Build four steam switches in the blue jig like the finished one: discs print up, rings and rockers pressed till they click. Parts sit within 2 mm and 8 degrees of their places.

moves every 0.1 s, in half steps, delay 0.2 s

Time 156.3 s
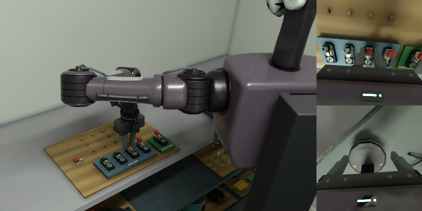C532 R596715534500600500599500515110e649686465 L494711512500600500576500565023e463615451

L502476499
L503456503
L505468522
L504490547e503500549
L503504579e507500579
L504506601
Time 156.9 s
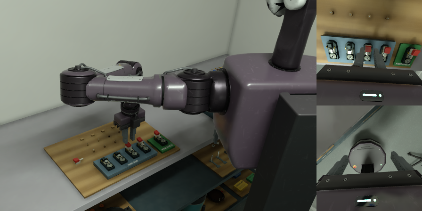C532 R596715534500600500599500515110e649686465 L494705515500600500576499565023e463614455

L504506610
L506506609
L505510605501500502500
L505512605
L506514603e557506591
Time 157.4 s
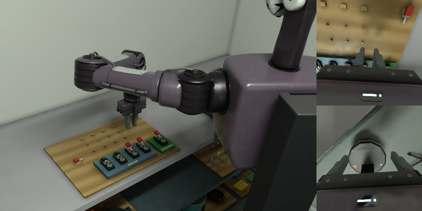C532 R596715534500600500599500515110e649686465 L494708544500600500576500565023e470617481

L506516594e562496588
L503514572e555498569
L499508546e539506545
L501502523e523504522
L500500508
